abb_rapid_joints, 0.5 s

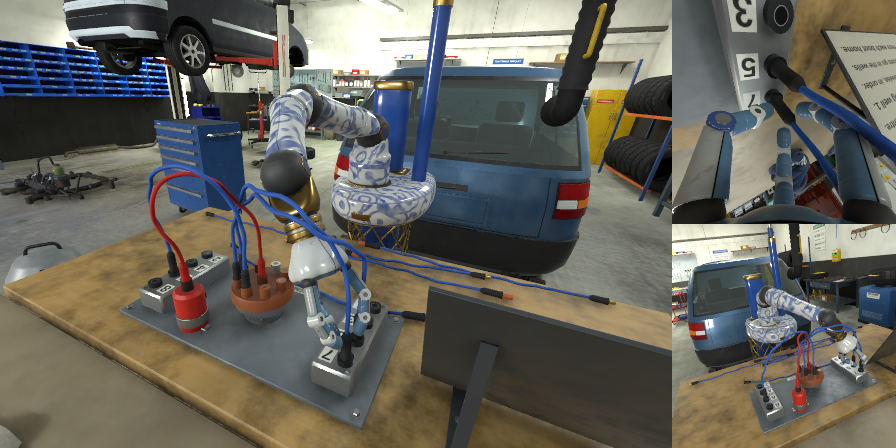R joints 18 73 55 60 -30 47 -45, 716 187 105, 20 49 -85, 40 75 53, 30, tips 0 -22 147, 21 12 147, -19 11 146. Torso joints 584. Base. Camera 1044 317 432, -84 -37 -39, -42 91 3
MoveAbsJ [17.7,72.5,54.8,60.1,-29.9,47.1,-45.2], vmax, fine, tool0;
g_MoveTo 29.6;
Set_thumb [0.0,-22.1,146.8];
Set_index [21.0,12.0,147.1];
Set_middle [-19.2,10.9,146.3];
Set_torso [583.8];
Set_base [0.0,0.0,0.0];

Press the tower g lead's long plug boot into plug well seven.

MoveAbsJ [38.2,69.1,62.1,86.4,-21.2,33.9,-42.6], vmax, fine, tool0;
g_MoveTo 29.1;
Set_thumb [0.0,-22.8,146.6];
Set_index [20.4,11.4,147.1];
Set_middle [-19.0,10.6,146.2];
Set_base [0.0,-0.1,0.0];
